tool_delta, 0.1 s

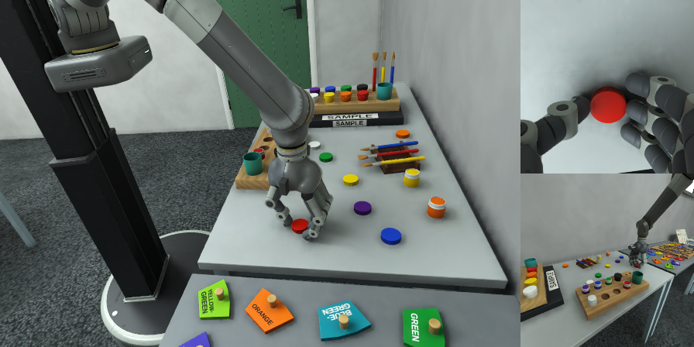R 19 507 583, 0 100 0, 91 0 -42, 37, tips 0 -30 175, 30 27 178, 0 30 178, -30 27 177. Base. Camera 530, -8 53 84, 99 14 0

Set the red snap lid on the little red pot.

R501500495500500500485t500502499i500499499m500497499r500499499
